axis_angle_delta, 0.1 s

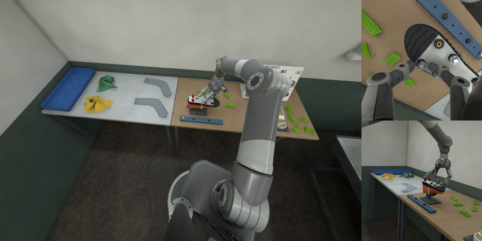R 707 260 180, 0 0 -100, -83 56 0, 28, tips 0 -27 176, 30 126 155, 0 25 178, -30 126 155. Camera 0 187 934, 44 23 -87, 45 -89 0

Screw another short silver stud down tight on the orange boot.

position: 0.0 0.0 0.0; rotation: -0.04 -0.01 1.00 2.0; gripper: 2.8; thumb: 0.0 0.0 0.0; index: 0.0 0.0 0.0; middle: 0.0 0.0 0.0
